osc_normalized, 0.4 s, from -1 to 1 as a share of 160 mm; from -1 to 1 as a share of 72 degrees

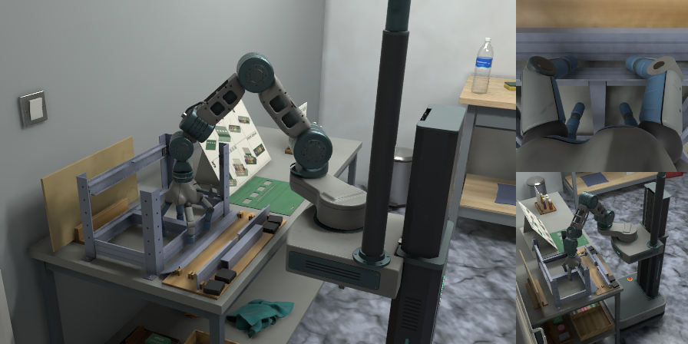R 510 88 39, 0 0 -100, 70 71 0, 110, tips 0 -65 158, 64 0 158, 0 65 158, -64 0 158. Base. Camera -262 1275 791, 38 -84 -38, -91 -42 1

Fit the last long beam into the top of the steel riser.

[-0.012, -0.002, -0.059, 0.000, 0.000, 0.000, -0.38, 0.000, 0.000, 0.000, 0.000, 0.000, 0.000, 0.000, 0.000, 0.000, 0.000, 0.000, 0.000, 0.000, 0.000, 0.000]
